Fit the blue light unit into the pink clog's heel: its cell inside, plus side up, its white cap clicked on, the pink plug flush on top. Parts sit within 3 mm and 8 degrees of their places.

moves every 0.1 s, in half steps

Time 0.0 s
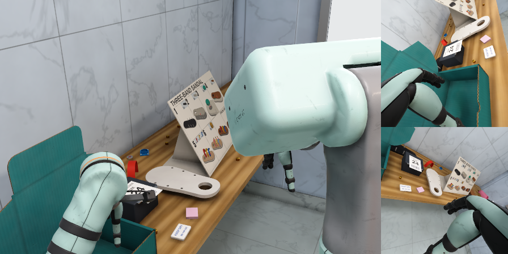C523 R542607426500600500470500595081t513490603i520589604m505590605e624565399 L454630415500600500530500405081t513510603i518411604m503410605e432636346

R500498498 L500496498
hold
Ri501500500
Rm501500500
Ri502500500m502500500
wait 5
Lm500501500
Li498500500m500516499
Li497500500m500537488
Li496500500m501548468
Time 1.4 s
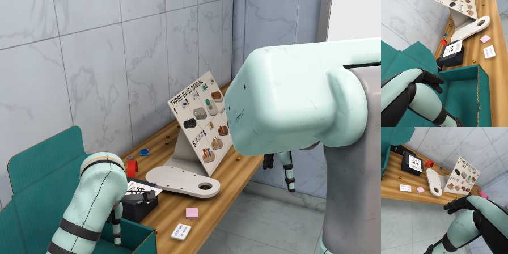C523 R542607426500600500470500595081t513490603i520589604m505590605e624565399 L454630415500600500530500405074t513510603i516411604m503437600e432636346

Li497500500m502537463
Li498500500m501517472
hold
Lm500502494
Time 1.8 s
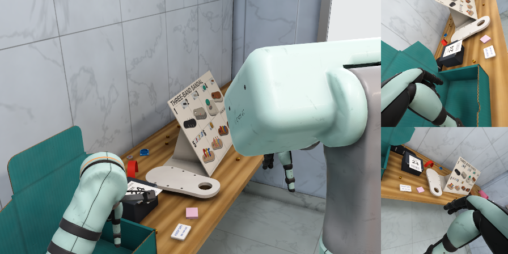C523 R542607426500600500470500595081t513490603i520589604m505590605e624565399 L454630415500600500530500405061t513510603i513411604m505463566e432636346

Lm500500496
B504497506
B515490520
B528482536
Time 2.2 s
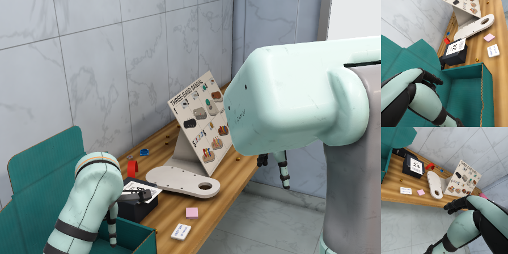C523 R537606429500600501466499594081t513490603i520589604m505590605e622565404 L450629414500600501534501406061t513511603i513411604m505463563e432636346

B537477547
R504504514 L504504512 B540476550
B535479544
B523485530
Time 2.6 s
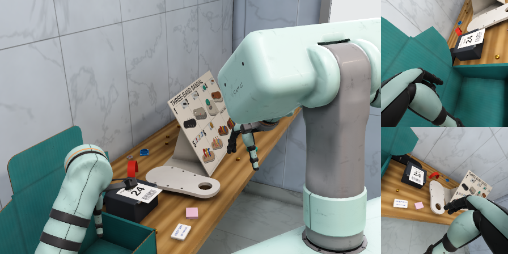C523 R524609451500600499454501589081t513490603i520589604m505590605e611565433 L440631423500600499546499411061t513511603i513411604m505463563e431637349

B509494513
hold
hold
hold
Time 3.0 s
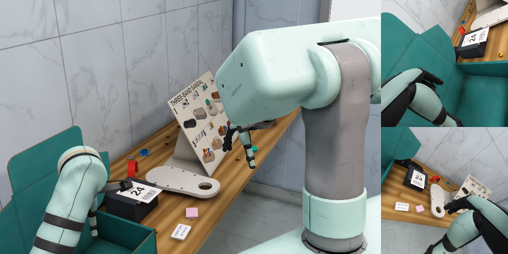C523 R523606447500600501453499588081t513490603i520589604m505590605e609564437 L439630419500600501547501412061t513511603i513411604m505463563e430636349

hold
hold
hold
hold
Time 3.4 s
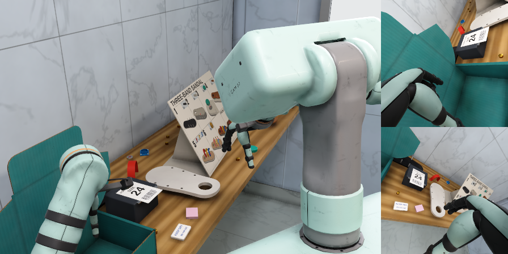C523 R523608450500600500453500588081t513490603i520589604m505590605e609565438 L439631422500600500547500412061t513511603i513411604m505463563e431636350

hold
hold
R494508508500506500500t500503501i500494501m500497500
R486520520500512500500t500508501i500489501m500491500
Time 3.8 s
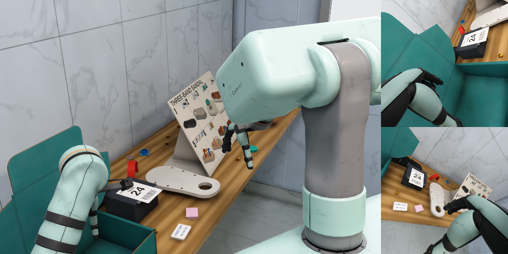C523 R522609450500600500455500590081t513491604i520585605m505588605e608565438 L439630421500600500547500412061t513511603i513411604m505463563e431636349

R474536530500516500500t500511501i500487501m500488500
R464548540500516500500t500512500i500495500m500488500
R458558548502514500500t500504500i500496500m500495500
R456566554502512500500t500504500m500496500
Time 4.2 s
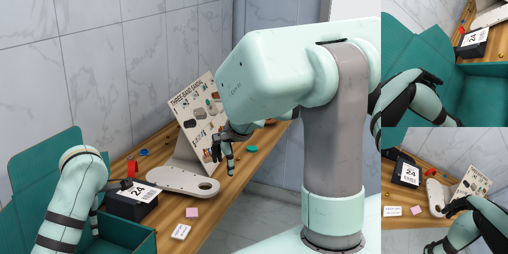C523 R514621460501600500466501594062t513502605i520576606m505576605e598570442 L439630421500600500547500412061t513511603i513411604m505463563e431636349

R456568556502512502500t500509500i500494500m500495500
R456568554502512502500t500502500i500499500m500499500
R456570554502512502500t500508500i500496500m500496500
R456570554502512502500t500497500i500502500m500501500
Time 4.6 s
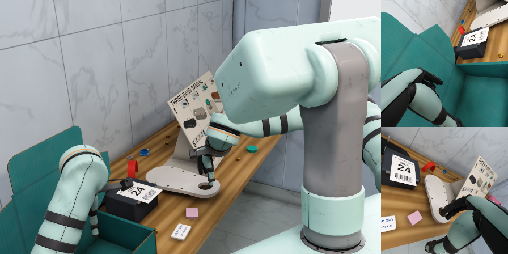C523 R504636473500600499475501597052t513508605i520572606m505573605e586580445 L439630421500600500547500412061t513511603i513411604m505463563e431636349

R456572552502514500500m500501500
R460574548502514500500
R466570540502512502500e440542494
R474562532502512502500
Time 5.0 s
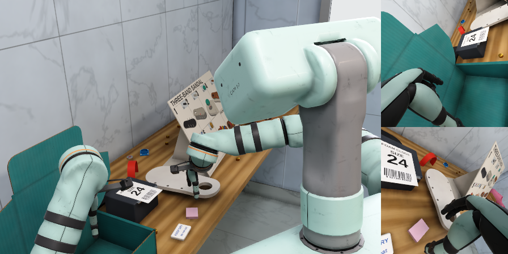C523 R495653483501600500484501599057t513505605i520574606m505574605e572590445 L439631421500600500547500412061t513511603i513411604m505463563e431636349

R484550520502512502500e458528490
R494536508502508502500e468516494
R498516502502504502500e482508496
hold
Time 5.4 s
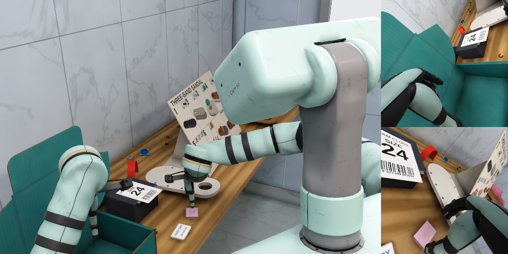C523 R494660486500600500490500599058t513504605i520574606m505574605e566593444 L439630421500600500547500412061t513511603i513411604m505463563e431637349

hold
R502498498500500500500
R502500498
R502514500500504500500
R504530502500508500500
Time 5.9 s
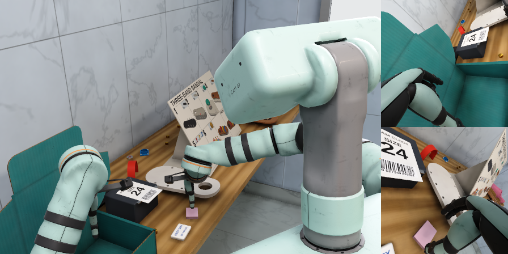C523 R494661486500600500491500600058t513504605i520574606m505574605e565594444 L439630421500600500547500412061t513511603i513411604m505463563e431636349

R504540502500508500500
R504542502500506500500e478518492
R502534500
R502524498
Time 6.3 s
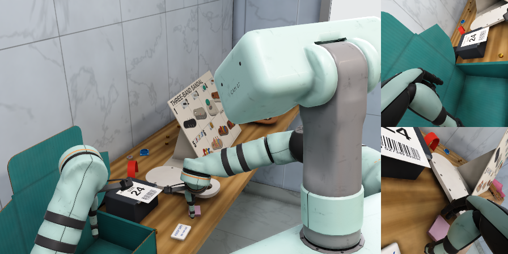C523 R494670487500600500495500600058t513504605i520574606m505574605e562598442 L439630421500600500547500412061t513511603i513411604m505463563e431636349

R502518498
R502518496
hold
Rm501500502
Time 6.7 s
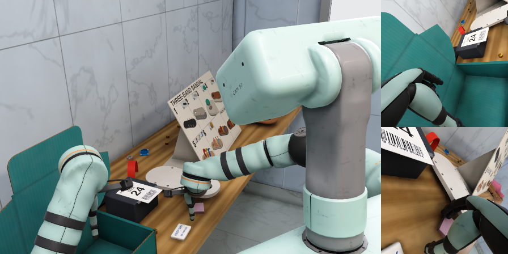C523 R494671486500600502495498600058t513504605i520574606m505575603e561599442 L439630420500600500547500412061t513511603i513411604m505463563e431636349

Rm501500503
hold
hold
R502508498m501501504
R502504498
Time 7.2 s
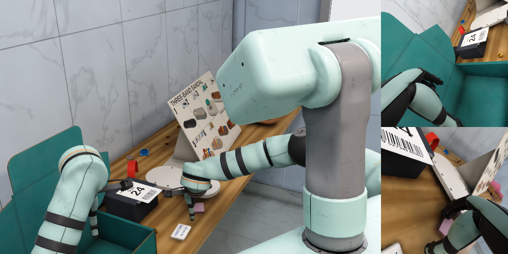C523 R494671487500600502496498600058t513504605i520574606m505574604e561599442 L439630421500600500547500412061t513511603i513411604m505463563e431637349

R502502496m501502503
R502502492
R500502486
R500504482
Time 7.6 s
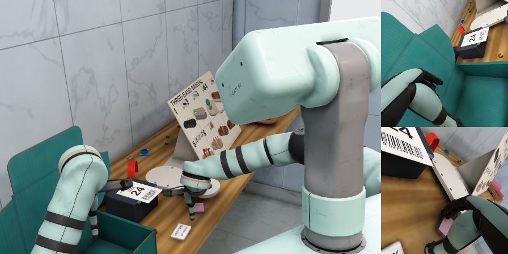C523 R494670486500600502496499600059t513504605i520574606m505576606e562598442 L439630421500600500547500412061t513511603i513411604m505463563e431636349

R498504478
R498504478
R498504478m500498500
R500504478
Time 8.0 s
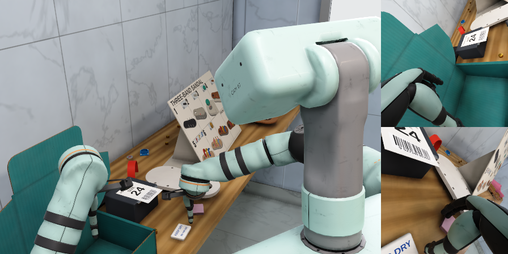C523 R493670482500600501495499600059t513504605i520574606m506577606e562597442 L439630421500600500547500412061t513511603i513411604m505463563e431636349

R500504482m500497500e492492498
R500502486e490490498
R500500490m500497500e494496498
R502498494m500497500
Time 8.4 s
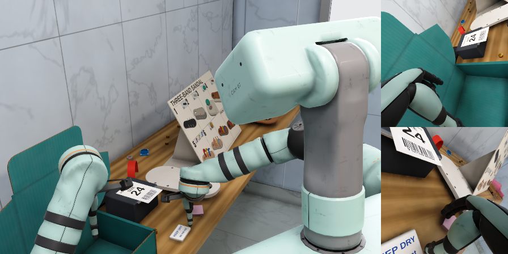C523 R492670479500600501495499600058t513504605i520574606m506575606e561595442 L439630421500600500547500412061t513511603i513411604m505463563e431636349

R502490496
R504480498
R508470504m500500499
R512468512m500501500
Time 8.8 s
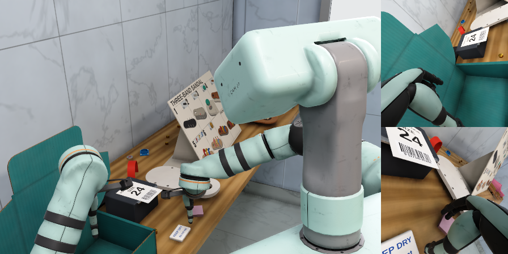C523 R493667480500600500495500600057t513504605i520574606m506573606e562592443 L439630421500600500547500412061t513511603i513411604m505463563e431636349

R516474520m500501500
R520480522
R518484522
R512488516
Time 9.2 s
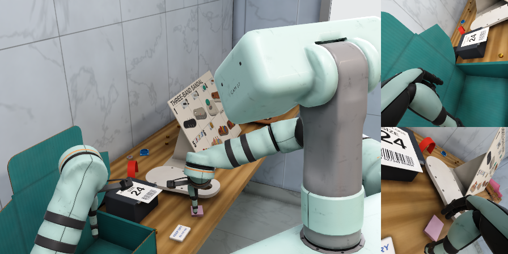C523 R497663484500600500495500600058t513504605i520574606m506574606e565590444 L439630421500600500547500412061t513511603i513411604m505463563e431636349

R508492508
hold
hold
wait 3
R502496498
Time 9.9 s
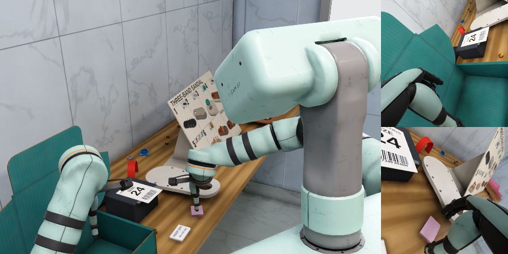C523 R497662486500600500495500600058t513504605i520574606m506574606e566589444 L439630421500600500547500412061t513511603i513411604m505463563e431636349

R502494498
hold
hold
hold
R502510506
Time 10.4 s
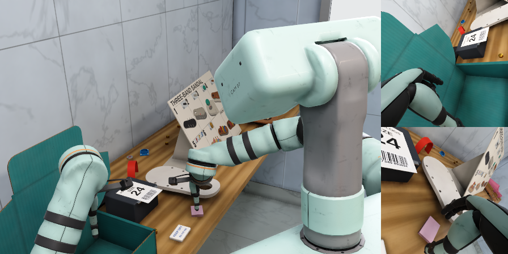C523 R497662486500600500495500600058t513504605i520574606m506574606e566589444 L439630421500600500547500412061t513511603i513411604m505463563e431636349

R504524512t500511500i500495500m500494499
R504532512t500502500i500499500m500498500
R502532508t500509500i500496500m500495499
R502528502t500497500i500499500m500501500
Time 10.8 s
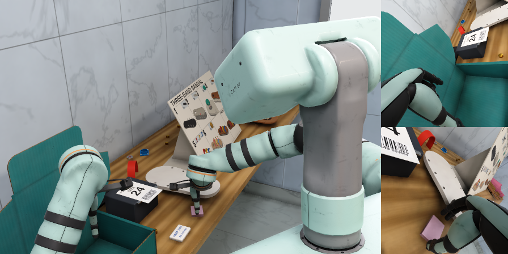C523 R498669488500600500495500600050t513509605i520572606m506571605e564594443 L439630421500600500547500412061t513511603i513411604m505463563e431636349

R502522500
R502514498i500501500
R502508498
hold
